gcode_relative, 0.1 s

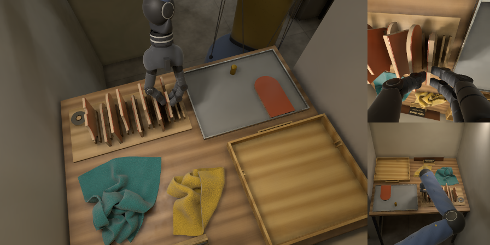R 896 6 98, 33 20 -92, -73 67 -12, 3, tips 0 -14 176, 15 13 178, -15 11 178. Base. Camera 1184 265 711, -36 -25 -90, -52 85 -3

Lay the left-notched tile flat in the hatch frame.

G91 G1 X-2.5 Y1.2 Z16.2 A0.0 B0.0 C0.0 S0.0
